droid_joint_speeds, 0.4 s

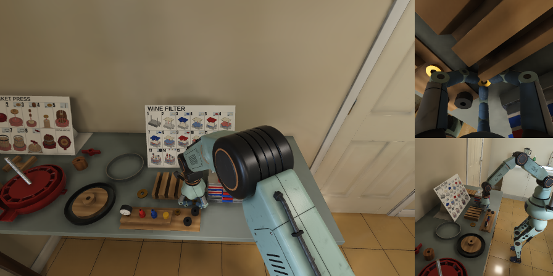R joints -28 50 84 -4 41 98, 500 276 849, 0 0 -100, 40 -92 0, 18, tips 0 -17 132, 15 8 132, -15 8 132. Torso joints 304. Base. Head 1 40. Camera 55 212 1567, 77 2 -64, 3 -100 0

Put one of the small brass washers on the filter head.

[0.00, -0.08, 0.02, 0.00, 0.06, 0.00, 0.98, 0.000, 0.000, 0.000, 0.000, 0.000, 0.000, 0.000, 0.000, 0.000, 0.000, 0.000, 0.000, 0.000, 0.00, 0.00]
